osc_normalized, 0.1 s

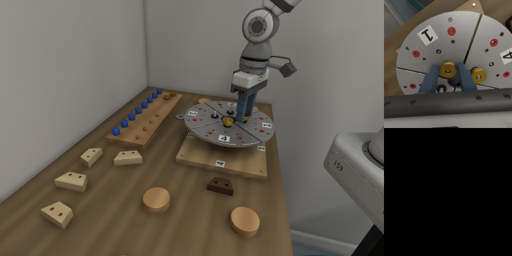R 370 -192 117, -1 0 -100, 71 71 0, 35. Base. Camera 575 338 388, -10 -86 -51, -99 9 6

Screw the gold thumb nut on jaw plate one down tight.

[-0.002, -0.001, -0.003, 0.000, 0.001, -0.010, 1.00, 0.000, 0.000, 0.000]
